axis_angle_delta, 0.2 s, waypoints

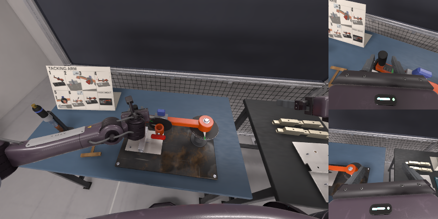R 382 -463 454, 74 -13 -67, -7 -99 11, 110. L 560 89 257, 84 11 -53, 13 -99 0, 49. Base. Head -5 50. Camera 131 -9 767, 63 -6 -77, -9 -100 0

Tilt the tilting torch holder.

right position: -0.1 0.0 0.0; rotation: -0.50 -0.85 -0.14 0.1
left position: -4.3 -1.7 0.7; rotation: -0.06 0.65 -0.76 3.8; gripper: 5.5
base: 0.0 0.0 0.0
